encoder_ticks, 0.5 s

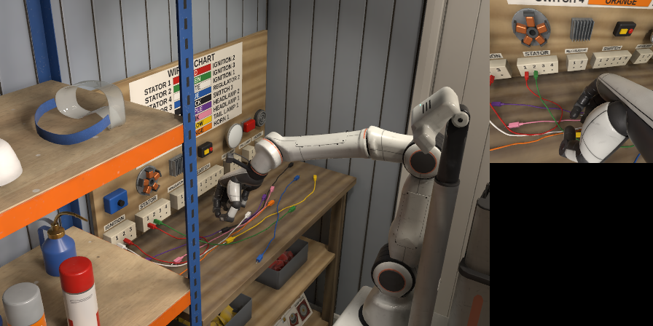R joints -9 -11 117 -16 47 41, 573 118 95, 7 45 -89, 83 -52 -20, 5, tips 25 47 154, 25 86 156, 8 61 105, -14 57 94, -30 56 84. Torso joints 277. Base. Camera -291 1284 1011, 50 -74 -45, -83 -56 1
1949,1925,3376,1867,2583,2513,5,25,47,154,25,86,156,8,61,105,-14,57,94,-30,56,84,277,0,0,2048

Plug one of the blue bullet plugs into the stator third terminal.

2088,1842,3486,2224,2593,1861,5,25,47,154,25,86,156,8,61,106,-14,57,94,-30,55,84,276,0,0,2048
